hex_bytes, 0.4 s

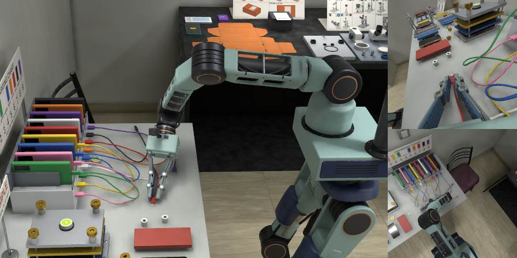R -82 1019 1262, -12 61 -78, -99 0 15, 12. Base. Camera 1041, 2 53 85, 100 -4 0

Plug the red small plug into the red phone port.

94780E6E47FC8838D2FFD800800800
